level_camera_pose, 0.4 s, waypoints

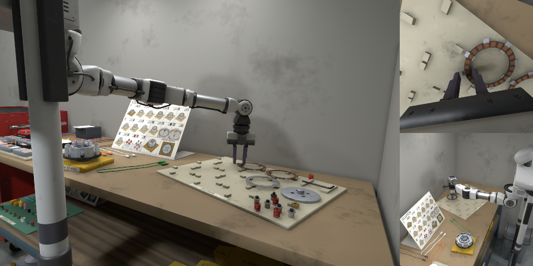R 175 262 1027, 0 100 0, 100 0 -4, 28. Base. Camera 299, 1 14 99, 100 -4 0
R544566507500600500600500496028 B500500500

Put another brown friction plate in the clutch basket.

R543568507501600500600499497028
